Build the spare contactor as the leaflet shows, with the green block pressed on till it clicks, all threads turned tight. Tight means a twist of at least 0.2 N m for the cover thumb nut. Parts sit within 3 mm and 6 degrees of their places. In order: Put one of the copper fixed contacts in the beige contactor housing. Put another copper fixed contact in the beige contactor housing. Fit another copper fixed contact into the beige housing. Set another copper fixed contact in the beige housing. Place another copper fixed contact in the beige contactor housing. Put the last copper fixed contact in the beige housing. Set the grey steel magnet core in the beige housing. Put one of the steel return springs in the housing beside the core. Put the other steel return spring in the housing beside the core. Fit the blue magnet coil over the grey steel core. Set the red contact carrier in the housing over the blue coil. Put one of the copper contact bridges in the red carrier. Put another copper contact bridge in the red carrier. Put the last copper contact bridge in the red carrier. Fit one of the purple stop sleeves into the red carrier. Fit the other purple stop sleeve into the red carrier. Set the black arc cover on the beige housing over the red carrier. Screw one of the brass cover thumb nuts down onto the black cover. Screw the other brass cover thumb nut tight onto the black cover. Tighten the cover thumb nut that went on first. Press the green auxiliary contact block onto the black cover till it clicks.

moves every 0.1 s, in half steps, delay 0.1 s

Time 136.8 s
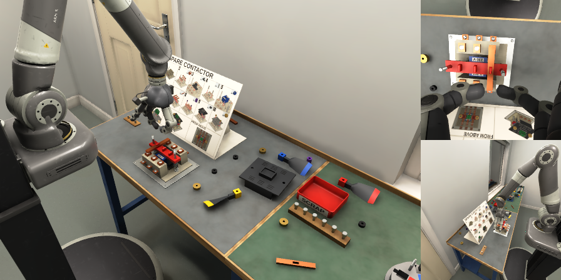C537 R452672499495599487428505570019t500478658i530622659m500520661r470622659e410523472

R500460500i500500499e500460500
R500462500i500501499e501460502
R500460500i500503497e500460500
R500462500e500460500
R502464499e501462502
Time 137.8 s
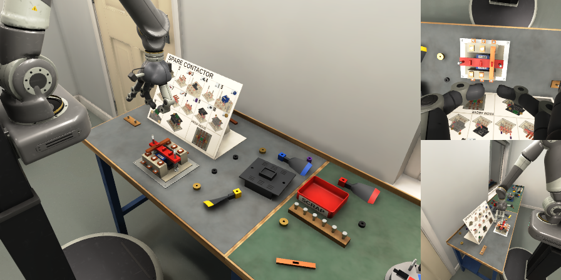C537 R452652499495599487428505570019t500478658i530622659m500520661r470622659e411503473

hold
hold
hold
B506500500
B519500500
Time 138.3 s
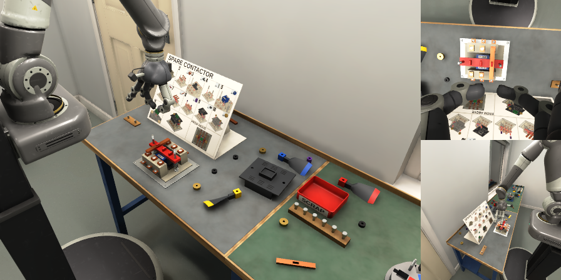C537 R452652499495599487428505569019t500478658i530622659m500520661r470622659e411503473

B530500499
B531500497
B521500496
hold
hold
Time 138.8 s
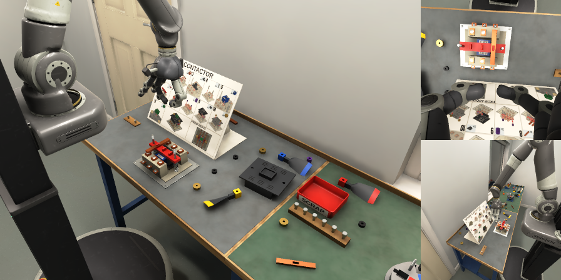C537 R462652508495599487428505570019t500478658i530622659m500520661r470622659e421503481

hold
hold
hold
hold
hold
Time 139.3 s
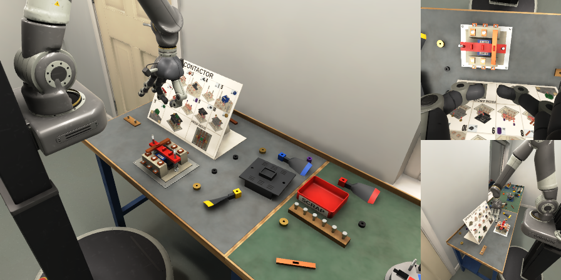C537 R462652507495599487428505570019t500478658i530622659m500520661r470622659e420503481

hold
hold
hold
R512482513t500493500m500507500
R527464530500502500500t500491500m500509500
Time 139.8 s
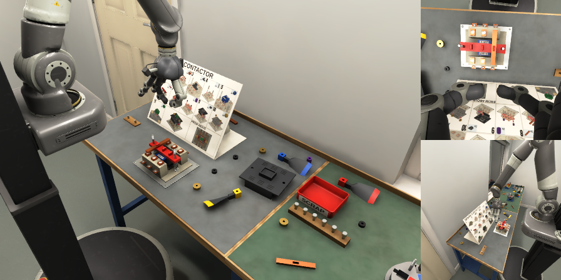C537 R462652507495599487428505570019t500478658i530622659m500520661r470622659e420503481

R548454551500504500500
R566450571500506500500t500496500
R577452582500508500500
R580456585500508500500
R580458585500506500500
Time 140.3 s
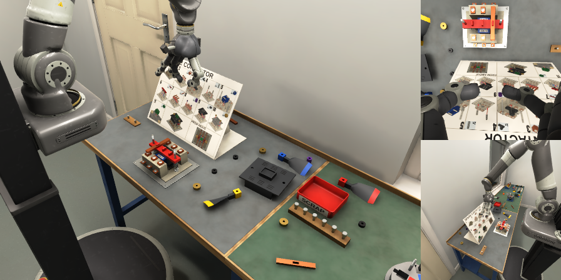C537 R480637527494599488433505574036t500469658i530622659m500528661r470622659e425506487

R581460587500504500500
R583470587
R583486587
R580512585502496499500e554572564
R578536584501492498500
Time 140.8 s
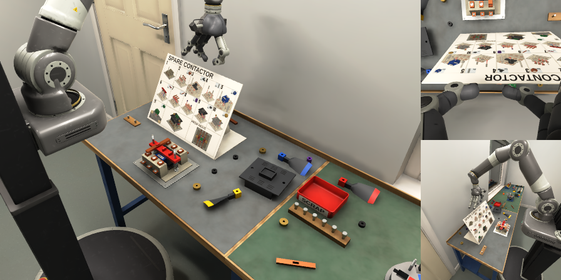C537 R501631549493599487434505575036t500469658i530622659m500529661r470622659e436517498

R566560573501482498500
R554580557504472499500
R539598543506456498500
R528608532508440498500
R514604519510432499500
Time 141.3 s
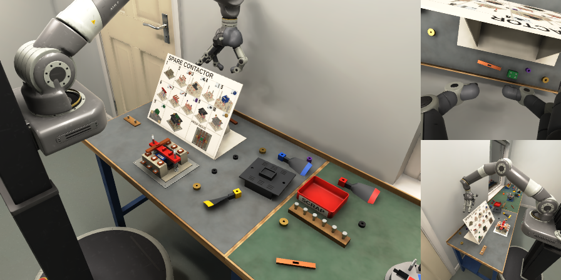C537 R516654567497599488412503548036t500469658i530622659m500529661r470622659e453545513

R505596509510428499500
R500586500509428502500
R495582497509430504500
R493584496509428504500
R492582494507426504500
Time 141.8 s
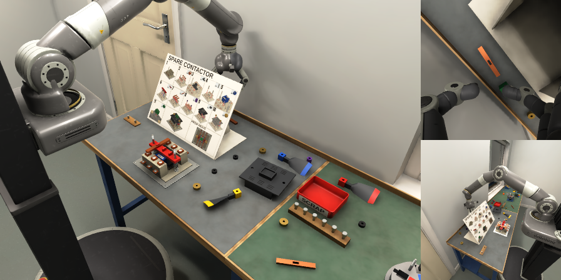C537 R516676568500600494401499489036t500469658i530622659m500529661r470622659e459552511

R493566496505440505500
R495552495503456503500e534534474
R494544493503464503500e547540460
R496540495503472503500e547544453
R499536498502482501500e536542467
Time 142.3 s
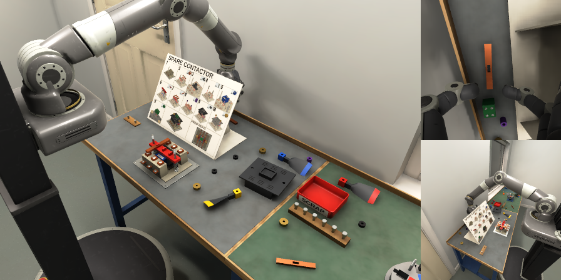C537 R515693566498600497418496443036t500469658i530622659m500529661r470622659e469563505

R500524500500492500500e520530482
R498510501500498500500
hold
hold
R502502499t500503500i500502498m500498500r500502498
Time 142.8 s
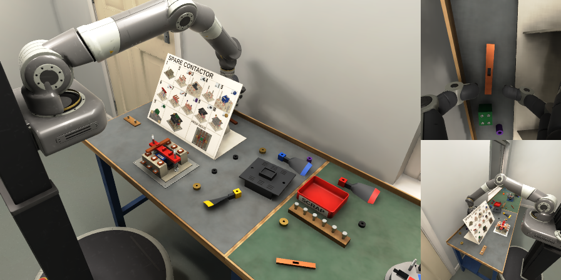C537 R514697566497600498422496438036t500469658i530622659m500529661r470622659e475570500

R502512499t500508500m500494500
R502522499t500507500
R502526501t500504500i500503497m500494500r500503497
R501526502t500502500m500494500
R500518500t500502500m500494500
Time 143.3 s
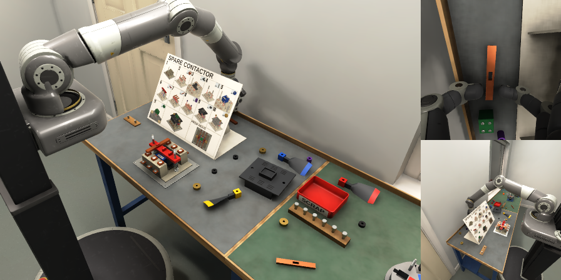C537 R515701567498600498421497438021t500477657i530621660m500521661r470621661e475573501

R498520499t500502501m500494500
R497520497499500502500t500503501m500494500
Rt500504501m500494499
Rm500494499
Rt500505500m500494499
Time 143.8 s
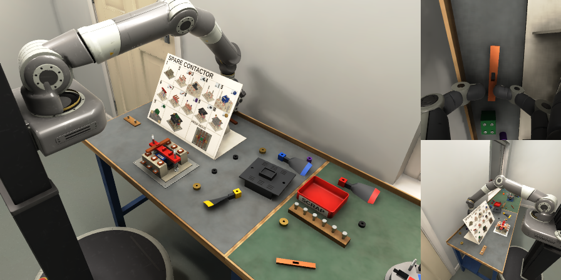C537 R516702567500600500421500438010t500479658i530621661m500512660r470620661e475573501

Rt500505500m500495500
Rt500506500m500496500
Rt500505500
Rt500504501
Rt500504501
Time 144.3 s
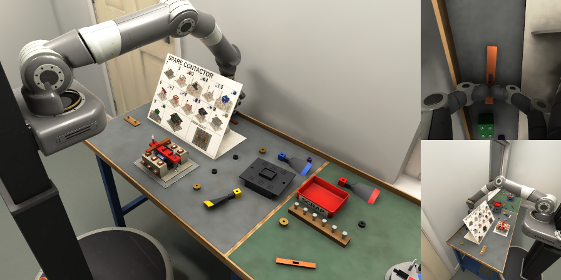C537 R515704566498600499421498438000t500486657i530621661m500507660r470620661e475574501

Rt500504500
Ri500505496m500499500r500505496
R498502501t500498500m500504500
Rt500487502m500513500
Rt500482502i500501499m500519500
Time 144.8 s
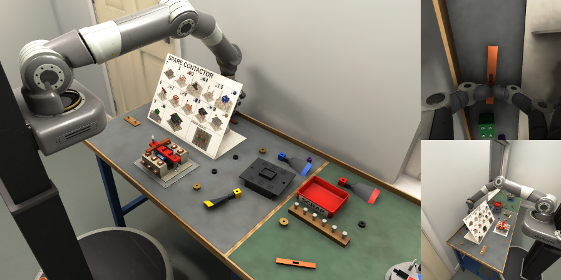C537 R515704567497600498421497438002t500487657i530625657m500512660r470624657e475575501

Rt500480502m500518500
R505500503t500480503m500510500
R507498504t500480503
R510486506t500480504
R512472507t500480504
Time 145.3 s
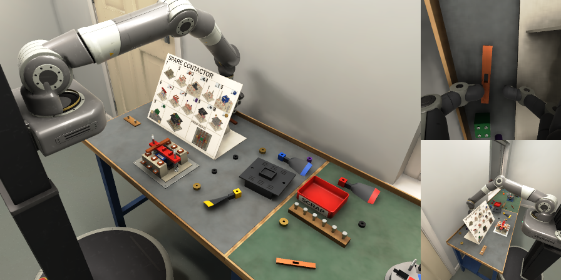C537 R513703565498600498421497438029t500476656i530625657m500528660r470625657e475573501

R510468507t500482503
R501476502t500499500
R500482500t500508499
hold
Rt500507499
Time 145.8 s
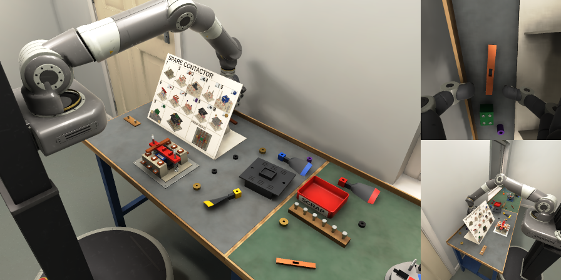C537 R515697567498600498421497438039t500466659i530625657m500529660r470625657e475569500

hold
R498502501t500504500m500496500
R498514501500502500500t500504500m500495500
R498524501t500504500m500495500
R500528500500502500500t500504500m500495500
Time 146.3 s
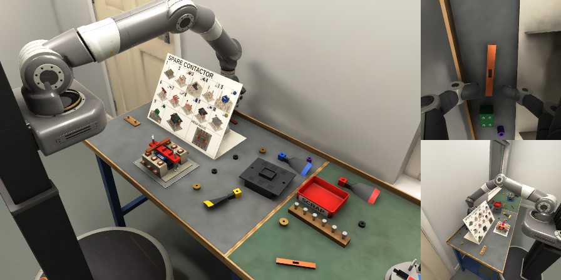C537 R515699567497600498421497439031t500471658i530625657m500525660r470625657e475570500

R500526500m500495500
R500520500t500503500m500495500
R498522499t500504500m500495500
R497522497t500504500m500495500
Rt500504501m500495500
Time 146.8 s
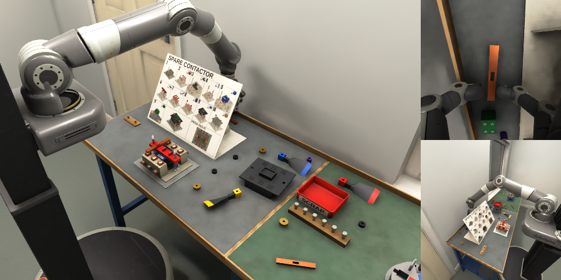C537 R516702567500600500420500439019t500476657i530625657m500518660r470625657e475573501

Rt500504501m500495500
Rt500505501m500495500
Rt500506500m500495500
Rt500506500m500495500
Rt500506500m500495500
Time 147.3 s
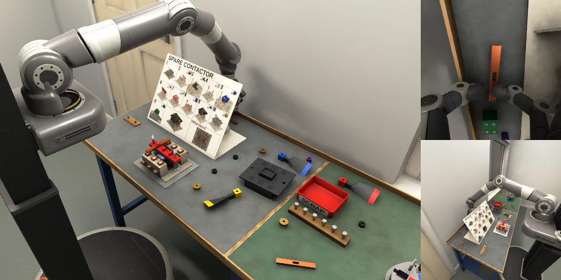C537 R516702568500600500421500439009t500478658i530625657m500510660r470625657e475573501

Rt500507500m500497500
hold
Rt500507499
Rt500503499m500509500
Rt500493499m500517500
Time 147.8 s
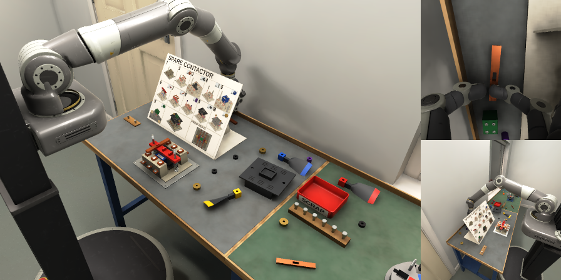C537 R516702568500600500421500439002t500482658i530625657m500507660r470625657e475573501

R495514495t500483502m500520500
Rt500480503
Rt500480504
R508506506497500503500t500480504
R510504507t500480505
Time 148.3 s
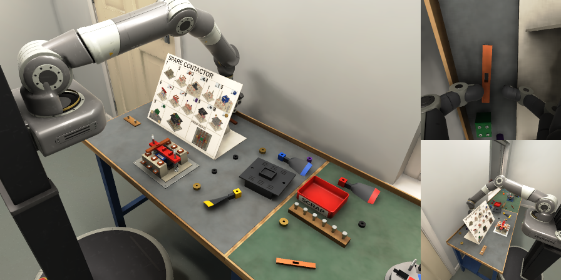C537 R513703566498600499420498440028t500476655i530625657m500528660r470625657e475573501

R512492507t500479505
R513478509t500479505
R513472509t500480504
R500478500t500502500
R498482499t500511499
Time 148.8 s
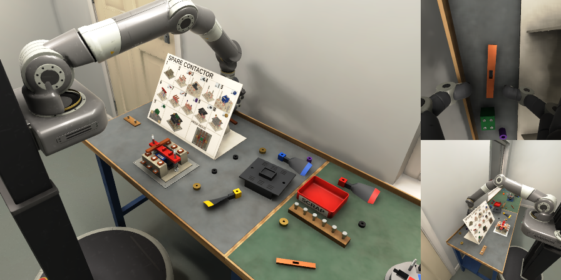C537 R515699567498600498420497440049t500456660i530625657m500528660r470625657e475571501

hold
Rt500508499
hold
R503498495500502500500t500505499m500496500
R515500481500510500500t500505500m500495500
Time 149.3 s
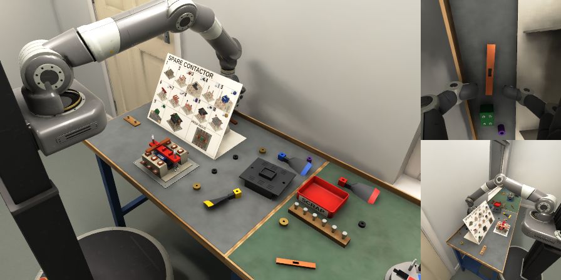C537 R515697567497600498420496440037t500469658i530625657m500528660r470625657e474570501

R527500465500518500500t500504500m500495500
R530500460500518500500t500503500m500496500
R526500466500516500500t500503500
R513500482500510500500t500503500
Rt500500499m500497499r500499501
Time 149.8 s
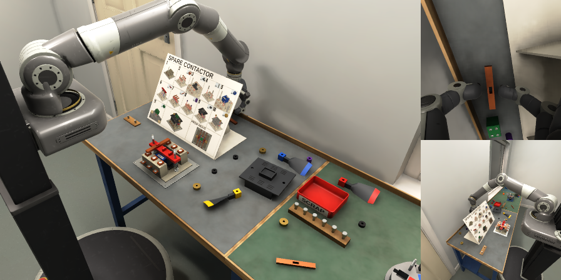C537 R521697558497600498412496452025t500474659i530625657m500522660r470625657e477569496

R500500500t500503498i500496503m500493497r500496503
Rt500501499i500499500m500498499r500499501
R499502498t500502500i500501499m500502501r500501499
R493506496
R488512493
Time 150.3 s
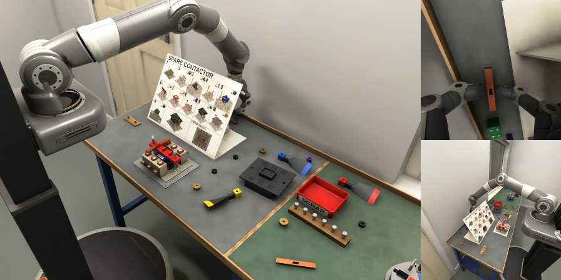C537 R521698558497600498412496452021t500476658i530624657m500520659r470624658e477569495

R491516496
R498518499
R500516500
R500514500
R500512500
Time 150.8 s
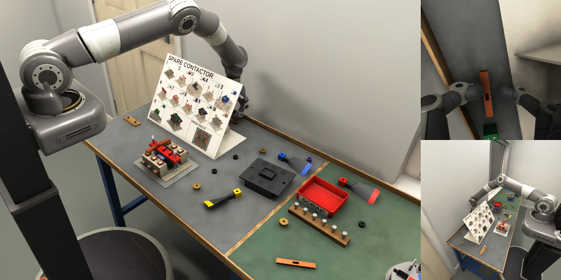C537 R520702557497600498412496452022t500476658i530625657m500521660r470625657e477570496

R500512500
R498508501
R498504501
hold
R498504499t500499501
R498504499
Rt500499502
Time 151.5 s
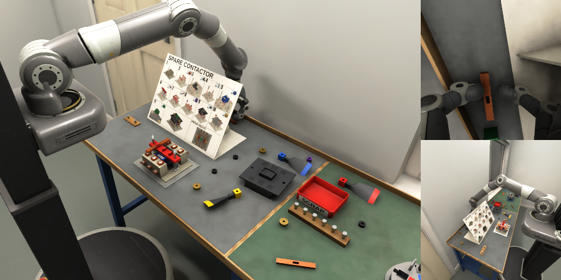C537 R520704557497600498412497452021t500477657i530625657m500521660r470625657e477572496

Rt500503501m500496500
Rt500504501m500495500
Rm500495500
Rt500498501m500495500
Rm500495500
Rm500495500
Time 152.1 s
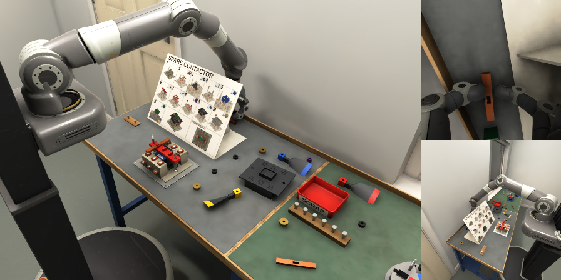C537 R520704557497600498412497452012t500480657i530625657m500516660r470625657e477572496

Rm500495500
Rm500495500
Rt500500501m500499499
Rt500504500i500497503m500495497r500497503
Rt500507498i500493506m500491494r500493506
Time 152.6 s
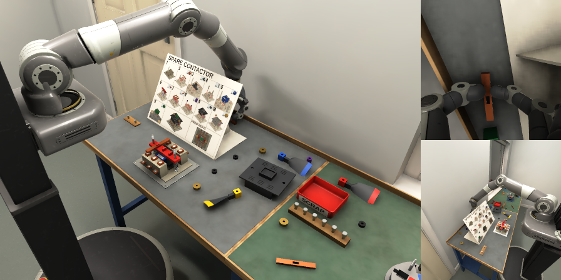C537 R520704557497600498412497452006t500479656i530625657m500509660r470625657e477572496

Rt500509497i500493506m500487493r500493506
Ri500492506r500492506
Rt500506499i500492506m500491496r500492506
Rt500506499i500492506r500492506
Rt500507498i500492505m500490495r500492505
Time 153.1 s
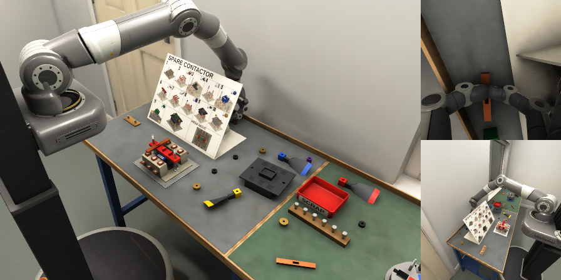C537 R520704557497600498412497452000t500485655i530615665m500503657r470615665e478572496

Ri500492505r500492505
Rt500507497i500492505r500492505
R500500500i500492505r500492505
Rr500493504
Ri500495503m500490494r500495503
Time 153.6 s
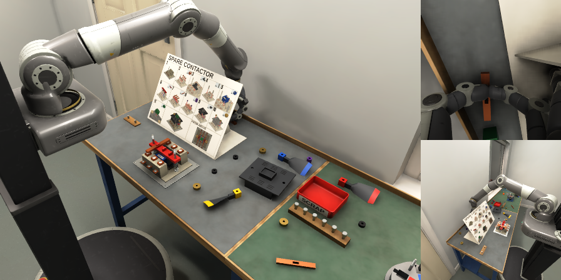C537 R519704557496600498412496452000t500486656i530605672m500503658r470605672e477572496

Rt500506497i500496502m500491494r500496502
Rt500505497r500496502
R502502501t500504497i500498501m500493494r500498501
Rt500497499i500505497m500504498r500504497
R502500501t500486501i500514490m500519502r500511493
Rt500481504i500514490m500527504r500520485
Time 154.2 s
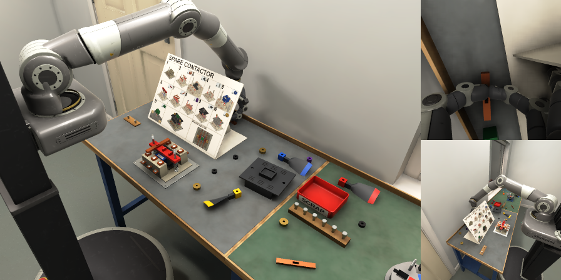C537 R519704557496600498412495452000t500485655i530604672m500505657r470604672e478573496

Rt500484503i500515489m500522503r500516489
Ri500511492r500511491
R500496500t500496501m500504500
R500482500t500498501m500501500
R500472500t500499501i500502498m500499500
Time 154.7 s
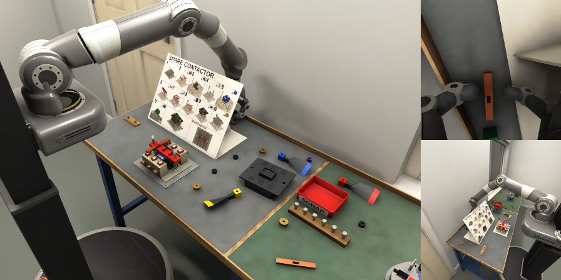C537 R520703557497600498412497452039t500468658i530623659m500530660r470624657e477570496

R500470500t500501500
R500474500
hold
R500496500t500501500m500499500
hold
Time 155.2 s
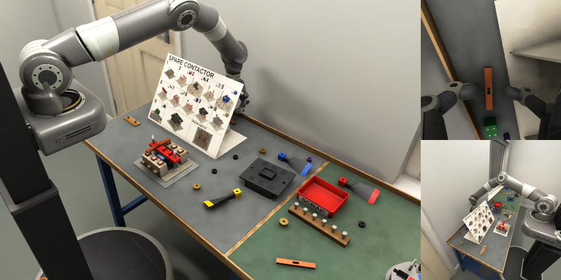C537 R519697557497600498412497452038t500468658i530623659m500530660r470625657e477567495

hold
R490510494500508500500
R481520493500516500500
R486522496
R496518499
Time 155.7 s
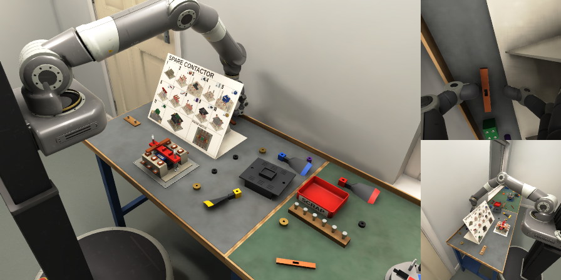C537 R517699556497600498409496458037t500469658i530623659m500529660r470625657e477567495

R499516498
R501516498
R500514500
R500512500
R500508500
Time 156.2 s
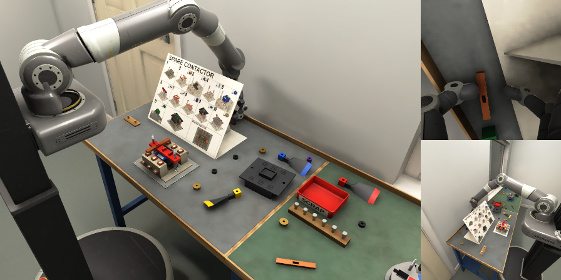C537 R517704556497600499409497459036t500469657i530623659m500529660r470625657e477570496

R498508501500500500500
hold
hold
R498506499t500499502
hold
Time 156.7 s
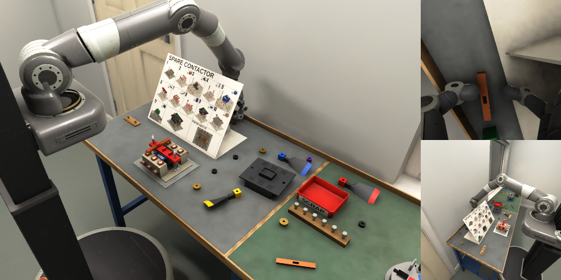C537 R517704556498600499409497459036t500470656i530623659m500529660r470625657e477570496

R498500501t500499503
R500496500t500498503
R503498503
R505502505
R503506503
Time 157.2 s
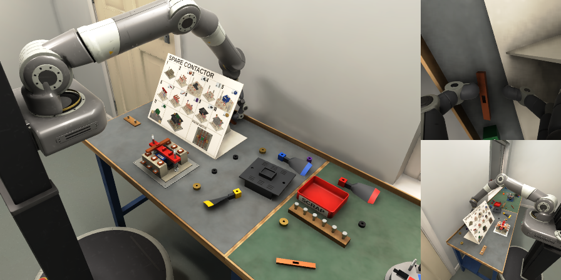C537 R518704557497600499409497459037t500469659i530623659m500529660r470625657e477570496

R500508500
hold
Rt500500499
Rt500501499
hold
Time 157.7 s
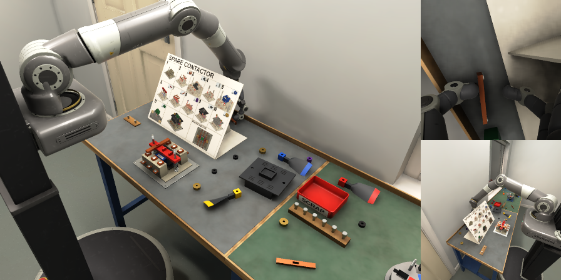C537 R518705557497600499409497459037t500468659i530623659m500529660r470625657e477571496

Rt500501499
Rt500505499i500502498m500496500
Rm500495500
Rm500495500
Rt500503500m500495500
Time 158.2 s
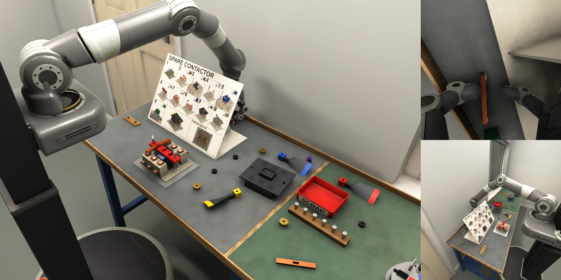C537 R518705557497600499409497459030t500472658i530622659m500525660r470625657e477571496

Rt500503500m500495500
Rt500503500m500495500
Rt500504500m500495500
Rt500504500m500495500
Rt500504499m500495500
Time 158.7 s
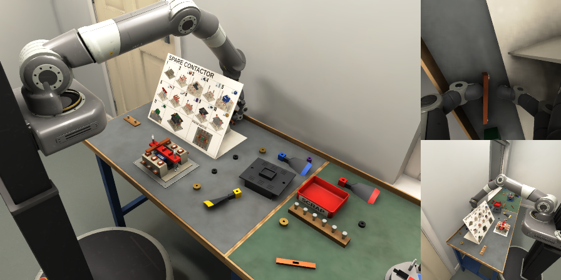C537 R518705557497600499409497459019t500476658i530622659m500518660r470625657e477571496

Rt500504499m500495500
Rt500504500m500495500
Rt500504500m500495500
Rt500504500m500495500
Rt500505500m500495500
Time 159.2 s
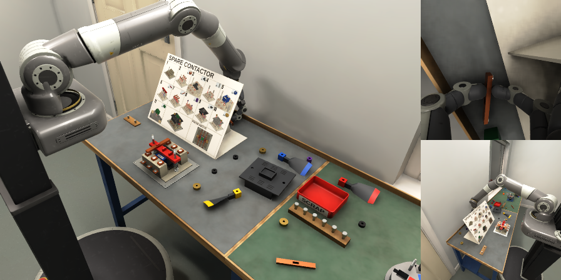C537 R518705557497600499409497459006t500481658i530622659m500511660r470625657e477571496

Rt500501498i500502498m500497498r500499501
Rt500504497i500499501m500493495r500494505
Rt500507495i500495504m500488492r500493506
Rt500508495i500492506m500488492r500492506
Rt500510495i500491507m500487493r500492506
